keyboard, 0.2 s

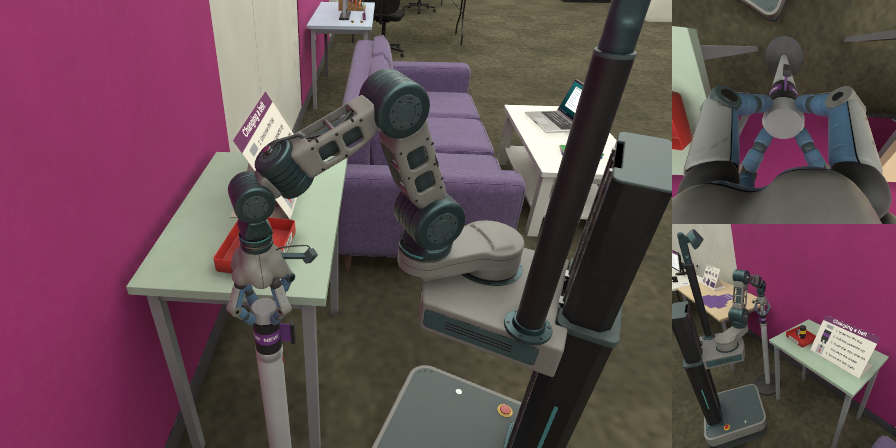R -145 682 698, 0 100 0, -70 0 -71, 48, tips 0 -33 155, 33 0 155, 0 33 155, -34 0 156. Base. Camera 833, 0 56 83, 100 0 0

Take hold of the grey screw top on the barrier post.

> e25 x15
